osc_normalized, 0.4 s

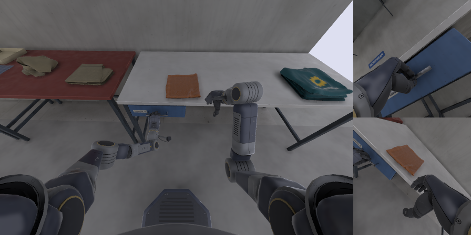R 520 -179 921, 5 1 -100, 98 18 5, 66, tips 15 7 124, 21 87 125, 4 87 125, -12 88 121, -28 90 109. L 660 130 698, 90 -2 -43, -42 2 -90, 0, tips 15 -39 123, 21 -50 125, 5 -48 124, -13 -51 122, -28 -54 109. Base. Head 0 52. Camera 114 0 1363, 62 0 -79, 0 -100 0

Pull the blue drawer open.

[-0.005, 0.001, 0.003, 0.000, 0.000, 0.000, -0.37, 0.000, 0.000, 0.000, 0.000, 0.000, 0.000, 0.000, 0.000, 0.000, 0.000, 0.000, 0.000, 0.000, 0.000, 0.000, -0.111, 0.005, 0.004, 0.000, 0.000, 0.000, 1.00, 0.000, 0.000, 0.000, 0.000, 0.006, -0.003, 0.000, 0.016, -0.016, 0.000, 0.000, 0.000, -0.003, -0.006, -0.001, 0.000, 0.000, 0.000, 0.000, 0.000]
